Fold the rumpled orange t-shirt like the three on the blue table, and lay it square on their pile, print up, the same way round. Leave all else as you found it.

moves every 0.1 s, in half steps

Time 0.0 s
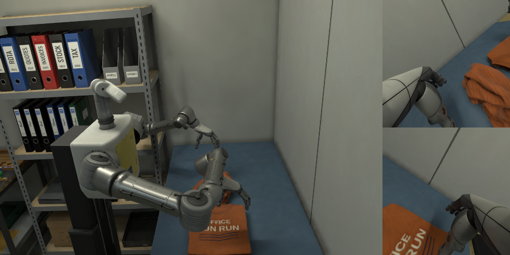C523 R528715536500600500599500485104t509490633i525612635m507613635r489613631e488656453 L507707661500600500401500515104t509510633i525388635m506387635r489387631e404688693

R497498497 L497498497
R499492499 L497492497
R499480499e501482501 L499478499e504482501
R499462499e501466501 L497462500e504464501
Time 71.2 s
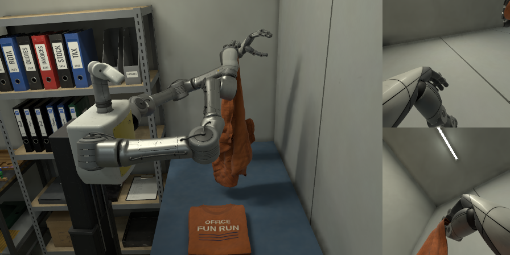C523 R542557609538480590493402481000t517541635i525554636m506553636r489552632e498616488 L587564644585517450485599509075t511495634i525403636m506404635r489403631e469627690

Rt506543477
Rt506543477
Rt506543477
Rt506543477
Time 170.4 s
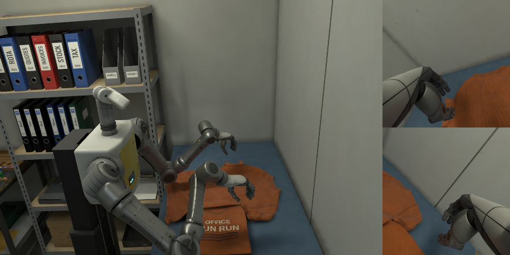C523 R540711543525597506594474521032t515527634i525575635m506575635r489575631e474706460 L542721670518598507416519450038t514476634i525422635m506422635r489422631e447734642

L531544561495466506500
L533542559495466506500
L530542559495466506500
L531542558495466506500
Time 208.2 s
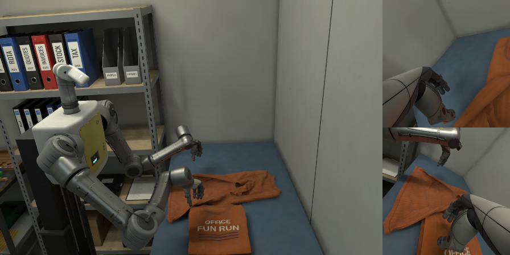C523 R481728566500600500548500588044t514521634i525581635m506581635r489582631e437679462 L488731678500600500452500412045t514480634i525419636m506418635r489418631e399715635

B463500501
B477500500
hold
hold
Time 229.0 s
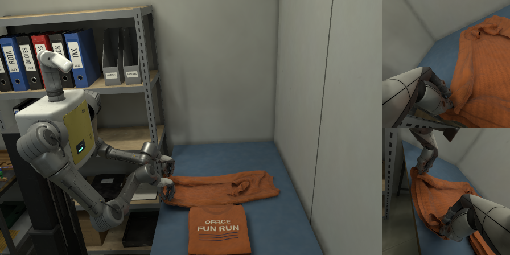C523 R447747602500600500579500562000t517542635i524558636m507558635r489553632e399695503 L448747660500600500422500438001t517461635i526445636m505443636r489448632e341692661

R499478499t506541478e499466501 L499478499t506458478e503466497
Rt506541478 Lt506458478
Rt506541478 Lt506458478
Rt506541478 Lt506458478
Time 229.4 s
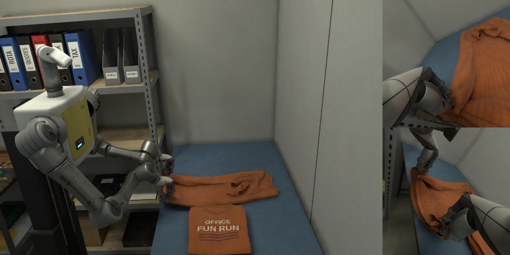C523 R447746602500600500579500562000t517542635i524558636m507558635r489553632e399691503 L448745660500600500422500438001t517461635i526445636m505443636r489448632e341688660

Rt506541478 Lt506458478
Rt506541478 Lt506458478
Rt506541478 Lt506458478
R497496497t506541478 Lt506458478
R499488499500498500500t506541478 L499488499t506458478
R499476499501496501500t506541478 L497476500500498500500t506458478
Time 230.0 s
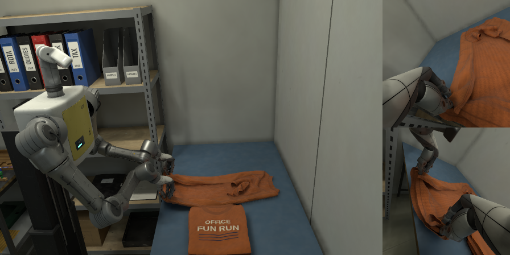C523 R447744602500600500578500563000t517542635i524558636m507558635r489553632e399691503 L448744660500600500422500438001t517461635i526445636m505443636r489448632e341688660

R500470500503494500500t506541478 L499468501500496500500t506458478
R499468499501494499500t506541478 L497468500501494501500t506458478
R500468497500494500500t506541478 L497468500t506458478
R500468497t506541478 L499468501500496500500t506458478
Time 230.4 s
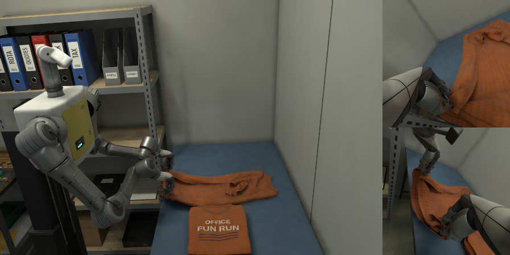C523 R448738602500600500575500566000t517542635i524558636m507558635r489553632e402690501 L448738660500600500424500435001t517461635i526445636m505443636r489448632e342688661

R501478499500496500500t506541478 L499478501500496500500t506458478
Rt506541478 Lt506458478
Rt506541478 Lt506458478
Rt506541478 Lt506458478
Rt506541478 Lt506458478
Rt506541478 Lt506458478
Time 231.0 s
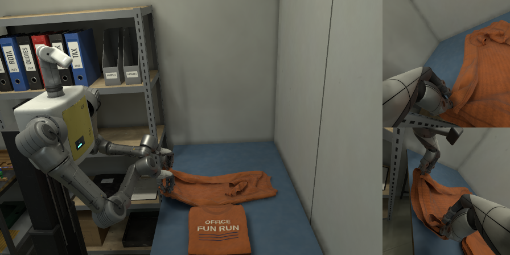C523 R448736603500600500575500567000t517542635i524558636m507558635r489553632e403689501 L448736660500600500425500434001t517461635i526445636m505443636r489448632e342688661

Rt506541478 Lt506458478 B493499500
Rt506541478 Lt506458478 B480497500
R493496499t506541478 Lt506458478 B465495500
R486492498t506541478 Lt506458478 B452493500
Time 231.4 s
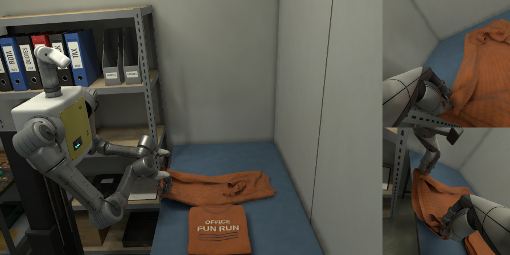C523 R442737602499600500575500567000t517542635i524558636m507558635r489553632e396689500 L442737660499600500425499434001t517461635i526445636m505443636r489448632e334688660

Rt506541478 Lt506458478 B443492500
Rt506541478 Lt506458478 B439491500
Rt506541478 Lt506458478 B440491500
Rt506541478 Lt506458478 B446492500
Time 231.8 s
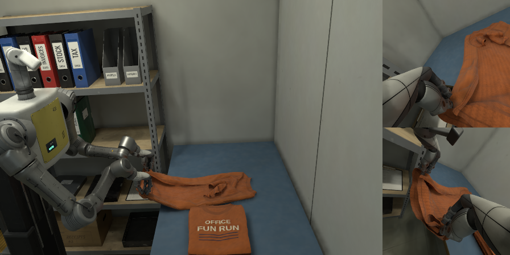C523 R415736601500600500575499567000t517542635i524558636m507558635r489553632e371689499 L416736659500600500425500434001t517461635i526445636m505443636r489448632e310688659

Rt506541478 Lt506458478 B456494501
Rt506541478 Lt506458478 B468495501
Rt506541478 Lt506458478 B483497500
Rt506541478 Lt506458478
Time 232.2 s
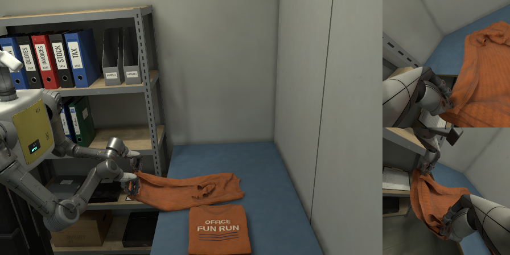C523 R401736601501600500574499567000t517542635i524558636m507558635r489553632e357689499 L401736659500600500425500434001t517461635i526445636m505443636r489448632e296688659

Rt506541478 Lt506458478
Rt506541478 Lt506458478
Rt506541478 Lt506458478
Rt506541478 Lt506458478
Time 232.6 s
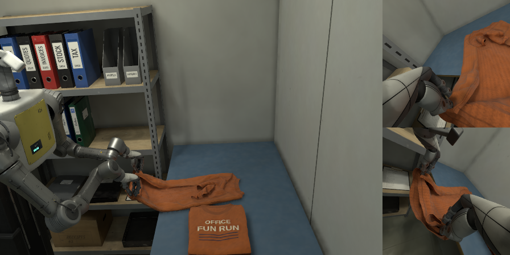C523 R403736601500600500575500567000t517542635i524558636m507558635r489553632e357689499 L403737658500600500425500434001t517461635i526445636m505443636r489448632e297688659

Rt506541478 Lt506458478
Rt506541478 Lt506458478
Rt506541478 Lt506458478
Rt506541478 Lt506458478
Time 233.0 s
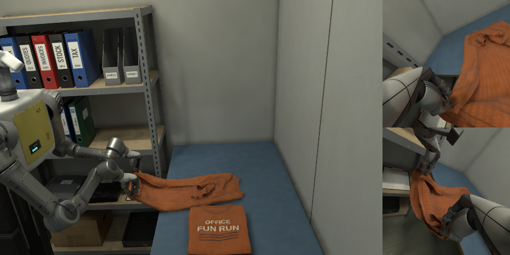C523 R402736601500600500575500567000t517542635i524558636m507558635r489553632e357689499 L402736658500600500425500434001t517461635i526445636m505443636r489448632e296688659

Rt506541478 Lt506458478
Rt506541478 Lt506458478
Rt506541478 Lt506458478
Rt506541478 Lt506458478
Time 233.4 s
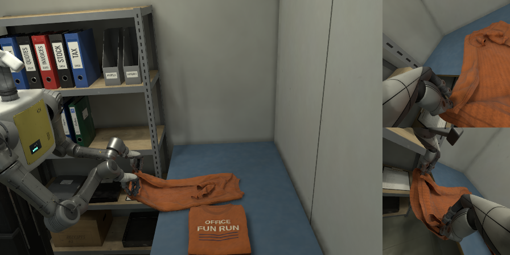C523 R402736601500600501574500567000t517542635i524558636m507558635r489553632e357689499 L402736658500600500425500434001t517461635i526445636m505443636r489448632e296688659

Rt506541478 Lt506458478
Rt506541478 Lt506458478
Rt506541478 Lt506458478
Rt506541478 Lt506458478
Rt506541478 Lt506458478
Rt506541478 Lt506458478
Rt506541478 Lt506458478
Rt506541478 Lt506458478
R501496499t506541478 L501496499t506458478
R510486501t506541478 L508484500t506458478
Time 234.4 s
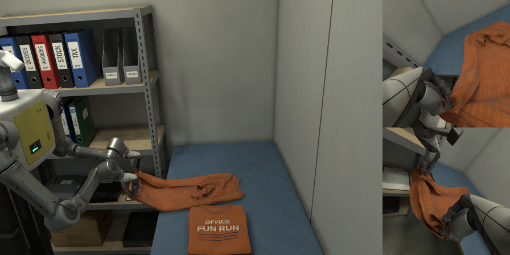C523 R402736601500600501575500567000t517542635i524558636m507558635r489553632e357689499 L403736658500600500425500434001t517461635i526445636m505443636r489448632e296688659

R523474502t506541478 L523472502t506458478
R537462504t506541478 L538460502500498500500t506458478
R551458506500498500500t506541478 L551458503t506458478
R558464507t506541478 L558464504500498500500t506458478
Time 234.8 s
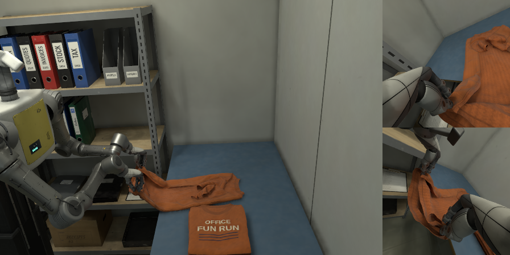C523 R410730602500600500574500567000t517542635i524558636m507558635r489553632e363685501 L410729659500600500425500433001t517461635i526445636m505443636r489448632e305689660

R563476505t506541478 L560476506500498500500t506458478
R561488504500498500500t506541478 L558488504500496500500t506458478e567504504
R563496505499496499500t506541478 L561496504t506458478e567502501
R565502505t506541478 L564502504501496499500t506458478e568502497
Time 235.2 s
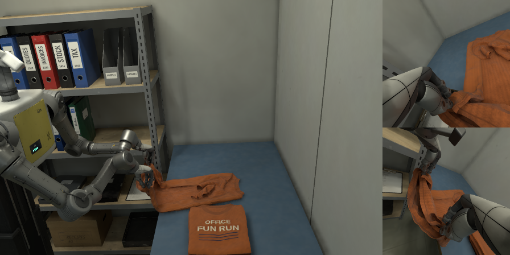C523 R423727603499600500573501568000t517542635i524558636m507558635r489553632e370680504 L423727660500600500427500432001t517461635i526445636m505443636r489448632e318690661

R565504505501496499500t506541478e546458515 L564504504501496499500t506458478
R554506503t506541478e549454509 L552506502t506458478
R540504501t506541478e534466507 L537504501500498500500t506458478
R518502498t506541478 L517502499t506458478
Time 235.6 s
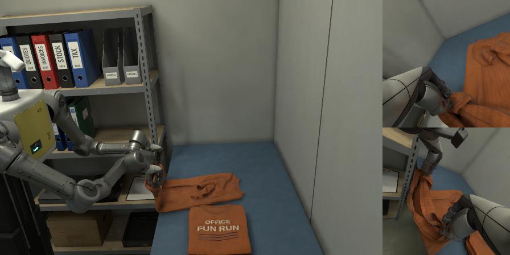C523 R435729604500600500572500570000t517542635i524558636m507558635r489553632e379672507 L434729661499600500428500430001t517461635i526445636m505443636r489448632e329690659

Rt506541478 Lt506458478
Rt506541478 L496496499t506458478
Rt506541478 Lt506458478
Rt506541478 Lt506458478
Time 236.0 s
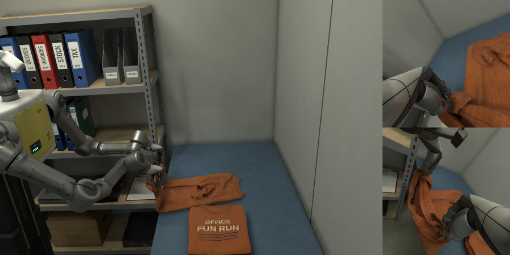C523 R435729604500600500572500570000t517542635i524558636m507558635r489553632e379672507 L435729661500600500428500430001t517461635i526445636m505443636r489448632e330690659

Rt506541478 Lt506458478 B501500500
Rt506541478 Lt506458478 B506501500
Rt506541478 Lt506458478 B514503500
Rt506541478 Lt506458478 B523505500
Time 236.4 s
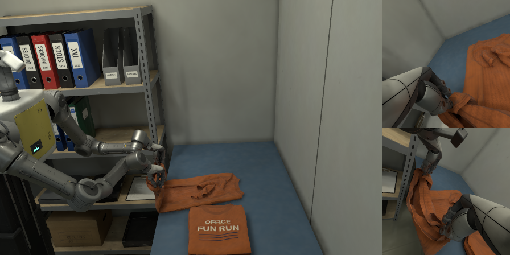C523 R437728604500600500572500570000t517542635i524558636m507558635r489553632e381672507 L437728662500600500428500430001t517461635i526445636m505443636r489448632e333690659

Rt506541478 Lt506458478 B532507500
Rt506541478 Lt506458478 B540508500
Rt506541478 Lt506458478 B547510500
Rt506541478 Lt506458478 B551511500
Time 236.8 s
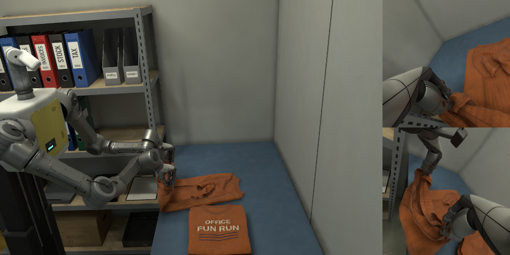C523 R454729606500600500572500570000t517542635i524558636m507558635r489553632e397672509 L453729663500600500428500430001t517461635i526445636m505443636r489448632e349690661

Rt506541478 Lt506458478 B555512500
Rt506541478 Lt506458478 B558512500
Rt506541478 Lt506458478 B559512500
Rt506541478 Lt506458478 B557512500
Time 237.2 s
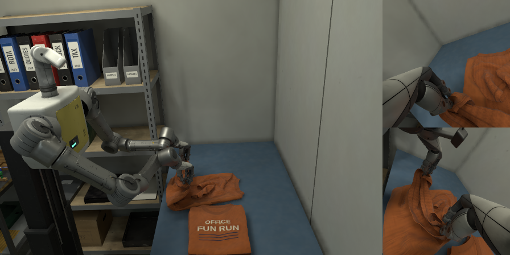C523 R477729609500600500572500570000t517542635i524558636m507558635r489553632e421672511 L477729666500600500428500430001t517461635i526445636m505443636r489448632e372690663

Rt506541478 Lt506458478 B555511500
Rt506541478 Lt506458478 B551511500
Rt506541478 Lt506458478 B546510500
Rt506541478 Lt506458478 B539508500
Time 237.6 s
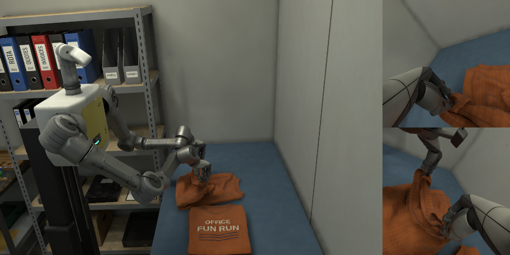C523 R497729611500600500572500570000t517542635i524558636m507558635r489553632e442672513 L496729668499600500428500430001t517461635i526445636m505443636r489448632e393690666

Rt506541478 Lt506458478 B532506500
Rt506541478 Lt506458478 B523505500
Rt506541478 Lt506458478 B514503500
Rt506541478 Lt506458478
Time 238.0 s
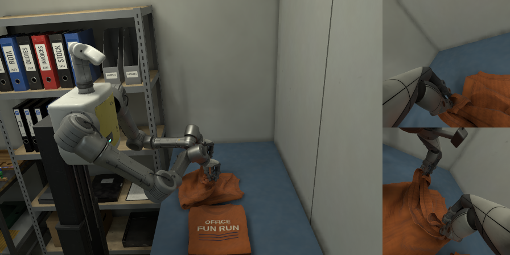C523 R510729612500600500572500570000t517542635i524558636m507558635r489553632e453672514 L509729669499600500428500430001t517461635i526445636m505443636r489448632e403690667

Rt506541478 Lt506458478
Rt506541478 Lt506458478
Rt506541478 Lt506458478
Rt506541478 Lt506458478
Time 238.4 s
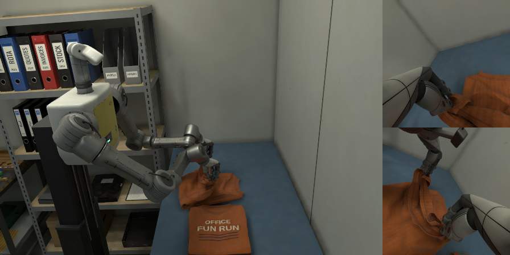C523 R509728612500600500572500570000t517542635i524558636m507558635r489553632e453672514 L508728669500600500428500430001t517461635i526445636m505443636r489448632e404690667

Rt506541478 Lt506458478
Rt506541478 Lt506458478
Rt506541478 Lt506458478
Rt506541478 Lt506458478
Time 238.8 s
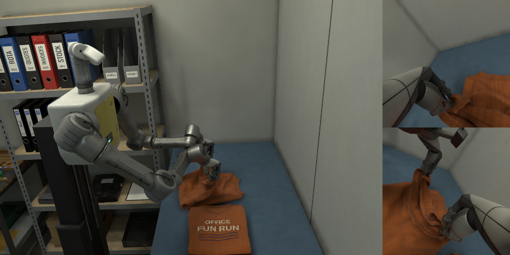C523 R510729612500600500572500570000t517542635i524558636m507558635r489553632e453672514 L509729669500600500428500430001t517461635i526445636m505443636r489448632e404690667

Rt506541478 Lt506458478
Rt506541478 Lt506458478
Rt506541478 Lt506458478
Rt506541478 L500498497t506458478
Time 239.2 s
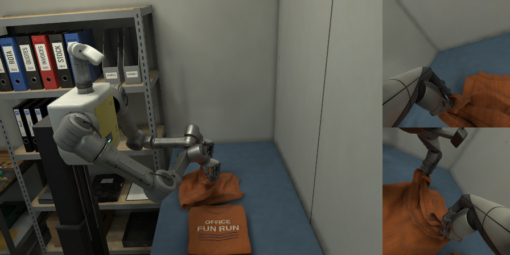C523 R509729612500600500572500570000t517542635i524558636m507558635r489553632e453672514 L509729669500600500428500430001t517461635i526445636m505443636r489448632e404690667

R497498494t506541478 L500496494t506458478 B501500502
R497496489500502500500t506541478 L501496490500502500500t506458478 B501500504
R498498485500504500500t506541478 L503498484500504500500t506458478 B502500507
R499498480500504500500t506541478 L506498478500504500500t506458478 B503500509
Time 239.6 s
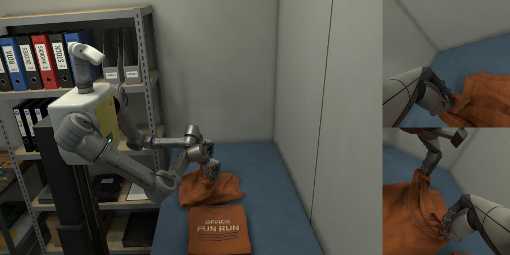C523 R509729612500600500572500569000t517542635i524558636m507558635r489553632e453672514 L509729669499600500428500430001t517461635i526445636m505443636r489448632e404690667

R497498476500504500500t506541478 L507498477500504500500t506458478 B504500512
R499498472500504500500t506541478 L510498471500506500500t506458478 B505500514
R498498469500506500500t506541478 L510498468500506500500t506458478 B505500515
R498498466500508500500t506541478 L511496464500508500500t506458478 B506500517
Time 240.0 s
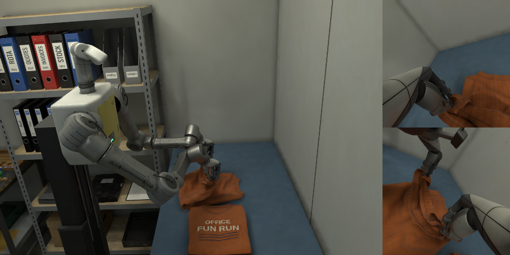C523 R510729612500600500572500570000t517542635i524558636m507558635r489553632e456674512 L509729669499600500428500430001t517461635i526445636m505443636r489448632e404691666

R497498462500508500500t506541478 L514496461500508500500t506458478 B506500519
R497498459500508500500t506541478 L515496460499508499500t506458478 B507500521
R499498456500508500500t506541478 L516498458499508499500t506458478 B507500522
R498498455500510500500t506541478 L516498455500510500500t506458478 B508500523
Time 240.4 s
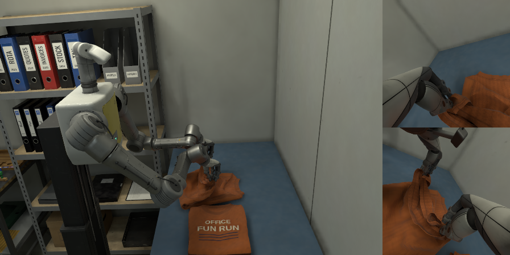C523 R509729611500600500572500570000t517542635i524558636m507558635r489553632e460676510 L509729669500600500428499430001t517461635i526445636m505443636r489448632e404692665

R496498453500510500500t506541478 L516498452500510500500t506458478e522502490 B508500524
R498500452500510500500t506541478 L517496451500510500500t506458478e522500490 B508500525
R498498452500510500500t506541478 L517498451500510500500t506458478e522502488 B508500525
R498498452499510499500t506541478 L517496451500510500500t506458478e522504485 B508500525
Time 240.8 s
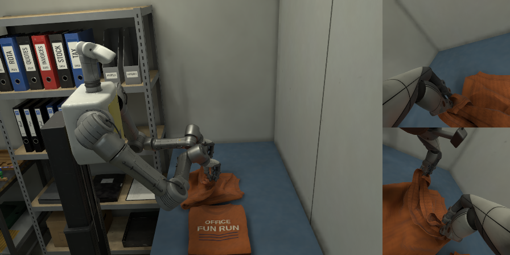C523 R509729611500600501572500569000t517542635i524558636m507558635r489553632e465679509 L509729669499600500428500430001t517461635i526445636m505443636r489448632e404693664

R496498451499510499500t506541478e497504462 L517498451500510500500t506458478e522504485 B509501525
R499498450500510500500t506541478e497504462 L517498451499510499500t506458478e522504485 B509501525
R499498453500508500500t506541478 L518498454499510499500t506458478e521502486 B508500524
R498500455499508501500t506541478 L516498455500510500500t506458478e521502486 B507500523
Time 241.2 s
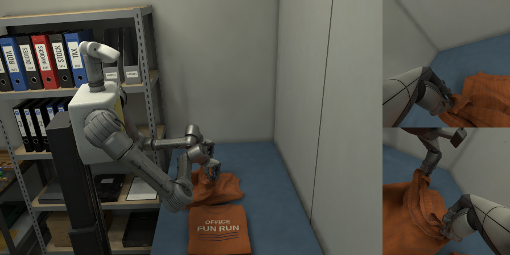C523 R510729612500600501572499569000t517542635i524558636m507558635r489553632e471681507 L509729669500600500428499430001t517461635i526445636m505443636r489448632e404694664

R498498455500508500500t506541478 L515496454500508500500t506458478e521502486 B507500522
R497498459500508500500t506541478 L513496458500508500500t506458478 B507500521
R498498463500508500500t506541478 L514498461500508500500t506458478 B507500520
R498498466500508500500t506541478 L512498465500508500500t506458478 B506500518
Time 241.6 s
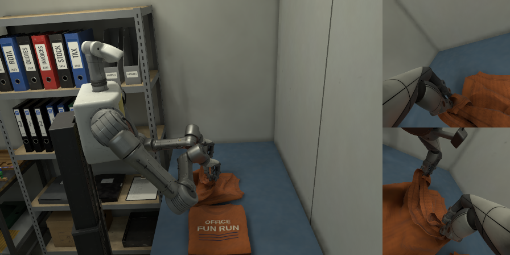C523 R509728612500600501572499570000t517542635i524558636m507558635r489553632e475682507 L509729669499600500428499430001t517461635i526445636m505443636r489448632e405694663

R500500467500506500500t506541478 L511498470500506500500t506458478 B505500516
R499498472500506500500t506541478 L510498471500506500500t506458478 B504500514
R497498476t506541478 L507496474t506458478 B504500512
R498498479500504500500t506541478 L505496480500504500500t506458478 B504500510
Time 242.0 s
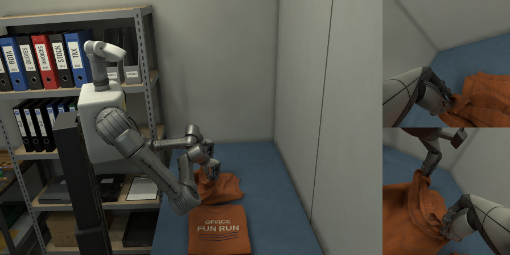C523 R509729612500600501572499570000t517542635i524558636m507558635r489553632e477683506 L509729669499600500428499430001t517461635i526445636m505443636r489448632e405695662

R499500483t506541478 L505498486t506458478 B503500508
R498498490500502500500t506541478 L504498490t506458478 B502500505
R498498496t506541478 L500498494t506458478
Rt506541478 Lt506458478
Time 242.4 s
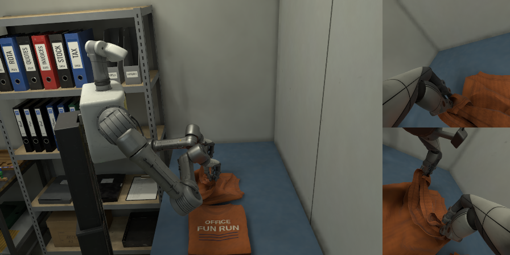C523 R510729612500600501572500570000t517542635i524558636m507558635r489553632e478683506 L509729669499600500429499430001t517461635i526445636m505443636r489448632e405695662

Rt506541478 Lt506458478
Rt506541478 Lt506458478
Rt506541478 Lt506458478
Rt506541478 Lt506458478
Rt506541478 Lt506458478
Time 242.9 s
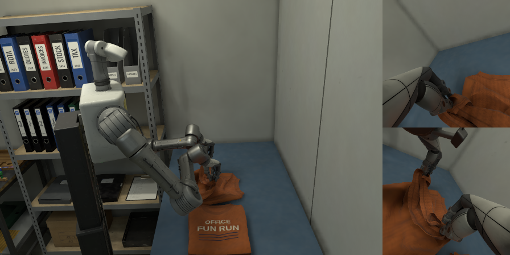C523 R510729612500600501572500570000t517542635i524558636m507558635r489553632e478683506 L509729669499600500429499430001t517461635i526445636m505443636r489448632e405695662

Rt506541478 Lt506458478
Rt506541478 Lt506458478
Rt506541478 Lt506458478
Rt506541478 Lt506458478
Rt506541478 Lt506458478
Rt506541478 Lt506458478
Rt506541478 Lt506458478
R499506499t506541478e501508501 L499506499t506458478e504508501
R499522499t506541478e501524501 L499522499t506458478e504524501
R499540499t506541478e501540501 L499540499t506458478e503540500
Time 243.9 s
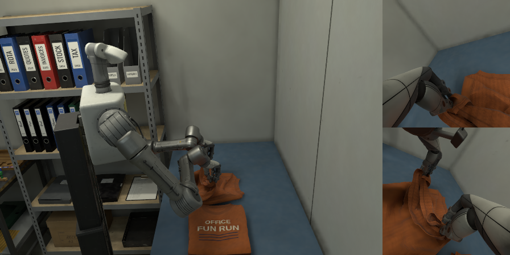C523 R510732612500600501572500570000t517542635i524558636m507558635r489553632e478685506 L509732669499600500429499430001t517461635i526445636m505443636r489448632e405697662

R499550499t506541478e500546500 L499548499t506458478e503546497
R499550499t506541478e499546501 L499548499t506458478e503546497
R499540499t506541478e501542501 L499540499t506458478e503544500
R497526497t506541478e504534501 L497526497t506458478e506536503
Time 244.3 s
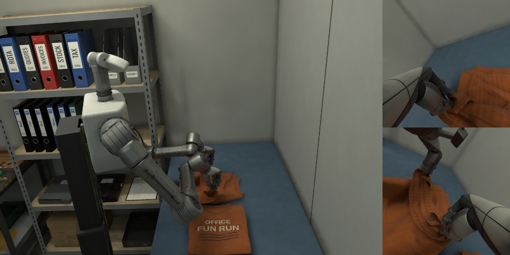C523 R510742612500600501572500570000t517542635i524558636m507558635r489553632e478695506 L509742669499600500429499430001t517461635i526445636m505443636r489448632e405706661

Rt506541478 Lt506458478
Rt506541478 Lt506458478
Rt506541478 Lt506458478
R499500499t506541478 L499500499t506458478
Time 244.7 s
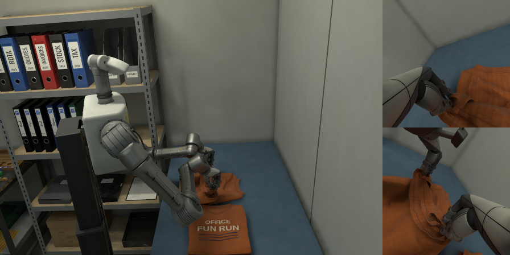C523 R510742612500600501572500570000t517542635i524558636m507558635r489553632e478697506 L509742669499600500429499430001t517461635i526445636m505443636r489448632e405708662

Rt506541478 Lt506458478
Rt506541478 Lt506458478
Rt506541478 Lt506458478
R501498499t506541478 L501498499t506458478
R514498502t506541478 L513498501t506458478
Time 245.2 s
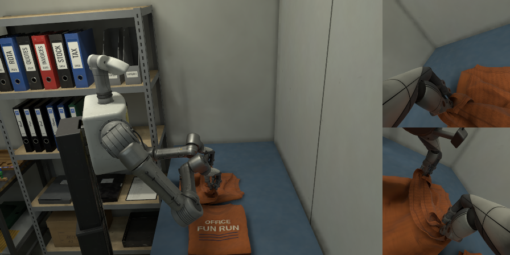C523 R510742612500600501572500570000t517542635i524558636m507558635r489553632e478697506 L510742669499600500429499430001t517461635i526445636m505443636r489448632e405708662

R529502507500498500500t506541478 L527502506500498500500t506458478
R546506512500496500500t506541478 L544506511t506458478
R557512514500496500500t506541478 L554512511501496499500t506458478
R563514514500496500500t506541478 L559514513500496497500t506458478
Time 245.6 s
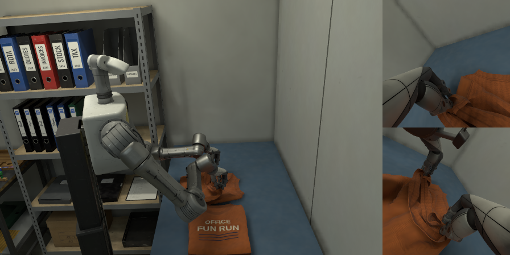C523 R520744615500600500570500571000t517542635i524558636m507558635r489553632e482694509 L519745671499600500430500429001t517461635i526445636m505443636r489448632e413707661

R562516513t506541478 L557516511500496497500t506458478
R559520510501496499500t506541478 L554518509501496499500t506458478
R556526510501496499500t506541478e524480524 L553524507501496499500t506458478
R556530507501496499500t506541478 L550532507501496499500t506458478
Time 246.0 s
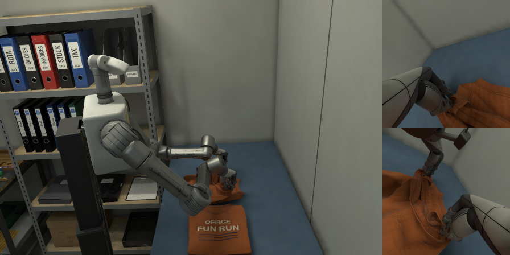C523 R533750617500600500568500573000t517542635i524558636m507558635r489553632e487691514 L531750673499600500432500427001t517461635i526445636m505443636r489448632e424704659

R551534506501496499500t506541478 L546534506501496499500t506458478
R540530504501496499500t506541478 L534530504501496499500t506458478
R527522500t506541478 L524522503t506458478
R513510498t506541478 Lt506458478
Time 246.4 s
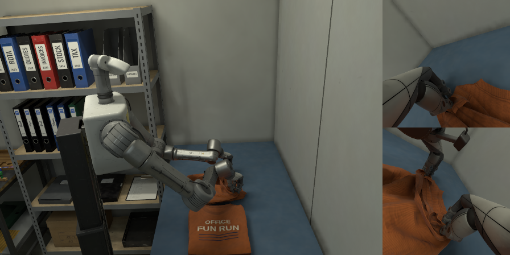C523 R541756618500600500566500575000t517542635i524558636m507558635r489553632e489688519 L538756675500600500433500425001t517461635i526445636m505443636r489448632e431702656

Rt506541478 L503500497t506458478
Rt506541478 L497498497t506458478
Rt506541478 Lt506458478
Rt506541478 Lt506458478
Rt506541478 Lt506458478
Rt506541478 L500498500t506458478
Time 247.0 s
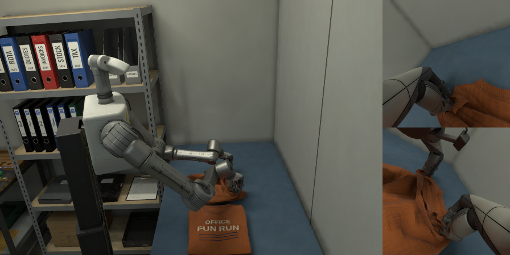C523 R541756618500600500567500575000t517542635i524558636m507558635r489553632e489688519 L538756674500600501433500425001t517461635i526445636m505443636r489448632e432702656

Rt506541478 Lt506458478
Rt506541478 Lt506458478
Rt506541478 L497498500t506458478
Rt506541478 Lt506458478
Rt506541478 Lt506458478
Rt506541478 Lt506458478
Rt506541478 L499498499500498500500t506458478
Rt506541478 Lt506458478e506494505
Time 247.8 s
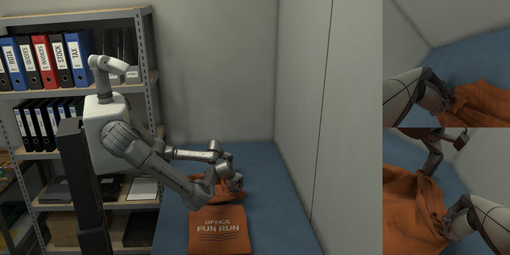C523 R541756618500600500567500575000t517542635i524558636m507558635r489553632e489689519 L538756675500600500434500425001t517461635i526445636m505443636r489448632e432702656

Rt506541478 Lt506458478
Rt506541478 Lt506458478
Rt506541478 Lt506458478
Rt506541478 Lt506458478
Rt506541478 Lt506458478
Rt506541478 Lt506458478
Rt506541478 Lt506458478
Rt506541478 Lt506458478
Rt506541478 Lt506458478
Rt506541478 Lt506458478
Rt506541478 Lt506458478
Rt506541478 Lt506458478
Rt506541478 Lt506458478
Rt506541478 Lt506458478
Rt506541478 Lt506458478
Rt506541478 Lt506458478
Rt506541478 Lt506458478
Rt506541478 Lt506458478
Rt506541478 Lt506458478
Rt506541478 Lt506458478
Rt506541478 Lt506458478
R499500499t506541478 L500498497t506458478
R503502500t506541478 L503500497t506458478
